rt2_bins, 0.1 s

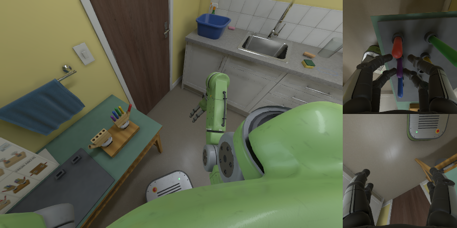R 380 -341 219, 0 0 -100, 0 100 0, 126, tips 18 -74 147, 18 74 147, -18 74 147, -18 -74 147. L 18 706 69, 13 -22 -97, 86 51 0, 32, tips 19 24 147, 18 -24 147, -18 -13 148, -18 13 147. Base. Camera 96 -23 804, 51 -20 -84, -36 -93 0

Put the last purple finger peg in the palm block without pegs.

0 128 128 128 128 128 128 0 128 128 128 128 128 128 128 128 128 128 128 128 128 128 128 128 128 128 190 128 128 128 128 128 128 128 129 127 128 127 128 128 128 128
